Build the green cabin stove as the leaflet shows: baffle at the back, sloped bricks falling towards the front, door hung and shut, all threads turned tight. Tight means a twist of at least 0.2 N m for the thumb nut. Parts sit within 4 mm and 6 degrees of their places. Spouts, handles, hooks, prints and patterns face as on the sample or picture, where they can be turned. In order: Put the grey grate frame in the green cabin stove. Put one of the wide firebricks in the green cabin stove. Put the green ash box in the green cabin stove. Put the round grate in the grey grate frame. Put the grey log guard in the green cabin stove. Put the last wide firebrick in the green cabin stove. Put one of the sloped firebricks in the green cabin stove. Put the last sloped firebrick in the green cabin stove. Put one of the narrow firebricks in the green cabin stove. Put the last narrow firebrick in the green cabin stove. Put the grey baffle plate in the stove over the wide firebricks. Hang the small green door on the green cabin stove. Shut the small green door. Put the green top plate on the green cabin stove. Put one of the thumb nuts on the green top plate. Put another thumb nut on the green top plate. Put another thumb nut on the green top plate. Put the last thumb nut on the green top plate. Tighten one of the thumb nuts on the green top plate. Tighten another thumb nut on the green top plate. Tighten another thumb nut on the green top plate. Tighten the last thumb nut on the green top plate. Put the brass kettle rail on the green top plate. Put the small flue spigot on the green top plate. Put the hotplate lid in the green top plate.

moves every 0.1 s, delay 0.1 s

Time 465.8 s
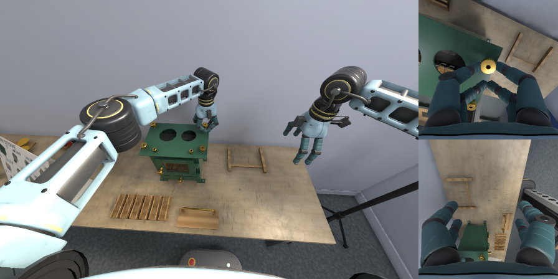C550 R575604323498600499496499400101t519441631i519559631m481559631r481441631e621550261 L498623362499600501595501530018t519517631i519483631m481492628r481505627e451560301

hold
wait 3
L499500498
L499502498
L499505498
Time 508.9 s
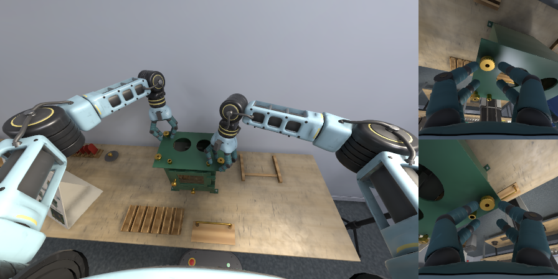C550 R511623318485597480579499438031t519477631i519524631m481523631r481477631e584565292 L455624351506597475597500523031t518524631i519476631m481477631r481524631e418562296

R510499498500432500500 L507499505500431499500
R509499499500432500500 L505499505500431499500
R509500501500432500500 L504499506500431499500e478497487
R508499503500431500500 L502498507500432499500
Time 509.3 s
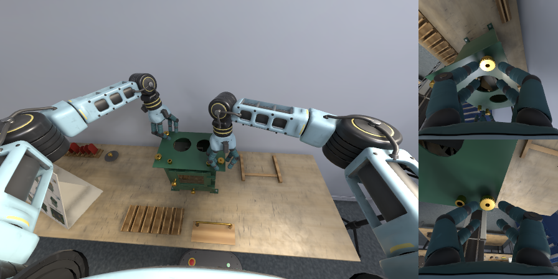C550 R514624318507597475597500525031t519477631i519524631m481523631r481476631e577564294 L458624354523597490541500591031t518524631i519476631m481477631r481524631e410563292

R508499505500431500500 L500499507500432499500
R506499506500431500500 L498499507500432499500
R505500507500432500500 L497499506499431499500
R503500507500432500500 L496499505500431499500
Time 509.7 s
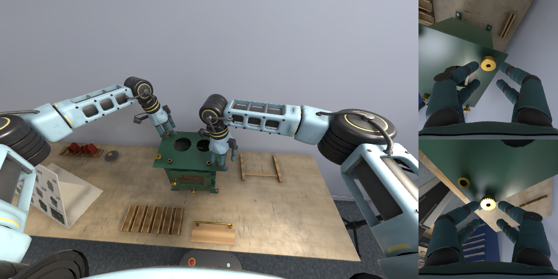C550 R517623320523597488547500588031t519477631i519524631m481523631r481476631e574561295 L458624358524597510461500592031t518524631i519476631m481477631r481524631e404561288

R501500507500432500500 L495499504500431500500
R500500507500432499500 L494500503500432500500
R498501507500432499500 L493501501500432500500e511496508
R496502505500435500500 L493502500500435500500e513496509
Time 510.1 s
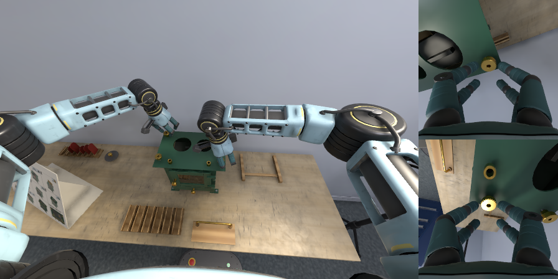C550 R517623323525597509468500595031t519477631i519524631m481523631r481476631e576558295 L456623360509597524406500535031t518524631i519476631m481477631r481524631e403560287

R495502504500442500500 L494501498500441500500
R496502501500456500500 L496501497501455500500
R498500500500475500500 L498500497501474500500
R499499499500489500500
